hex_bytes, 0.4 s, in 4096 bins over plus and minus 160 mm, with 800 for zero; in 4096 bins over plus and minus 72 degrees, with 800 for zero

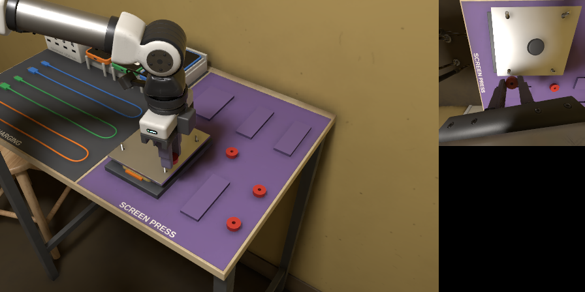R -75 541 537, 0 100 1, 35 -1 94, 24. Base. Camera 1471, 2 69 72, 100 -3 0

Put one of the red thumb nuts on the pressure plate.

8327E9823800800800DE0800800800
